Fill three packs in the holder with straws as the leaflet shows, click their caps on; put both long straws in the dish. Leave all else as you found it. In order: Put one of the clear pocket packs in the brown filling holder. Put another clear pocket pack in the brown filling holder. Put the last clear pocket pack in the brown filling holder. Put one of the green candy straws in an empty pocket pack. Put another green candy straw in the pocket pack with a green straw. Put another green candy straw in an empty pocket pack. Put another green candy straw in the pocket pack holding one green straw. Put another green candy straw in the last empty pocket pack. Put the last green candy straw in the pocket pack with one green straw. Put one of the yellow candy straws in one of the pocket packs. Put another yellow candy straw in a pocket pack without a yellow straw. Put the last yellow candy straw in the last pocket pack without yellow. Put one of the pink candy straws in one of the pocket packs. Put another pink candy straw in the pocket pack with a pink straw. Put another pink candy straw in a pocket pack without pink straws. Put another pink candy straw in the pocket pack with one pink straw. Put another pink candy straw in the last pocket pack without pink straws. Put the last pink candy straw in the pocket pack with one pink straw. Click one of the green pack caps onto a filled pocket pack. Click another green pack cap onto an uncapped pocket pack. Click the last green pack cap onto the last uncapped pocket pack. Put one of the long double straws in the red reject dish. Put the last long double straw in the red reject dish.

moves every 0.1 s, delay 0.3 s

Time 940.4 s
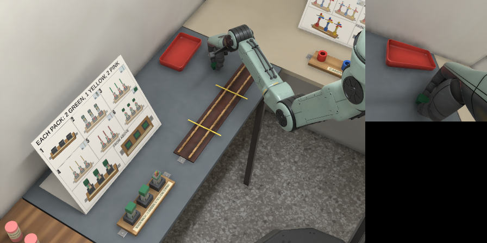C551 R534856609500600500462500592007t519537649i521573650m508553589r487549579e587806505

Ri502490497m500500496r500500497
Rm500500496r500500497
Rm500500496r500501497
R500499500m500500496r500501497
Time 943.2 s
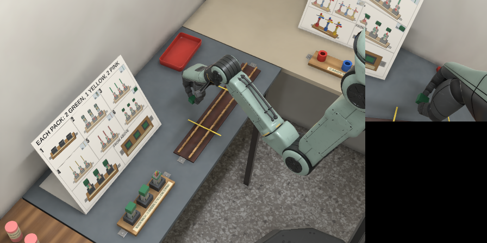C551 R511839548500600502439498579006t520538648i521573650m508554576r487551567e592818474

R480493449499494500500
R480494449499493500500
R480494450499493501500
R480494450499493501500
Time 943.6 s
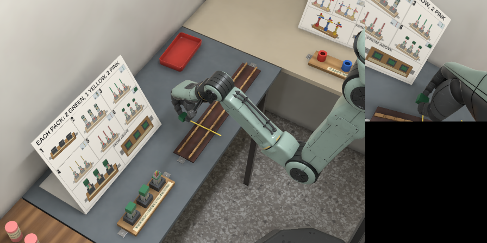C551 R501835523500600502431498572006t520538648i521573650m508554576r487551567e592819466

R480495450500493500500
R480495450500494500500
R480495450499494500500
R482495453499494500500
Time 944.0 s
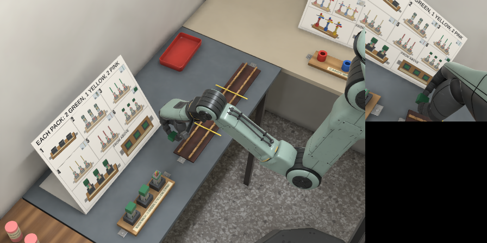C551 R494833503499600502424498565006t520538648i521573650m508554576r487551567e591819463

R484497459499494500500
R490504474
R496510489
R499509497499499500500
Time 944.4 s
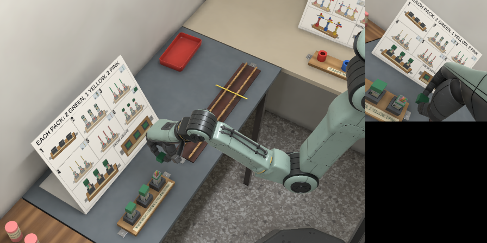C551 R484831479499600502418498557006t520538648i521573650m508554576r487551567e585818458

R500503499
hold
hold
hold
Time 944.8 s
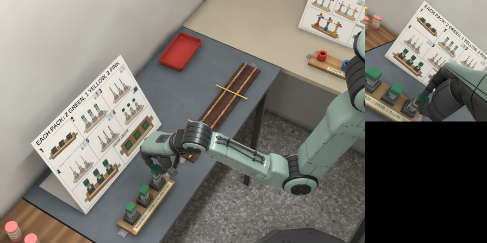C551 R482834474499600502417498555006t520538648i521573650m508554576r487551567e586818457

hold
R501500502
hold
hold
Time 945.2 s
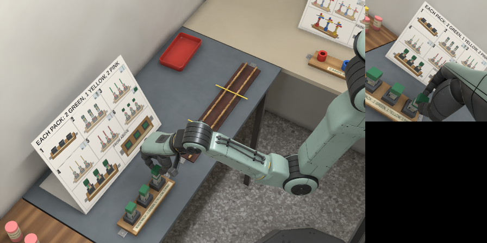C551 R482834474499600502417498555006t520538648i521573650m508554576r487551567e586818458

hold
R499503500
R499506500
R500508499
R500508499
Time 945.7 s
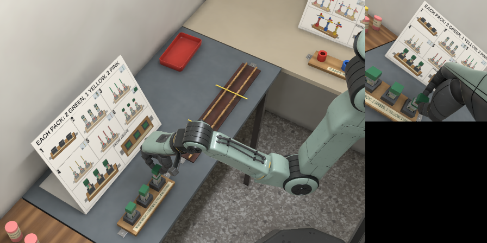C551 R483834474499600502417498555006t520538648i521573650m508554576r487551567e586818458

R500508500
R500507500
R500504500
hold
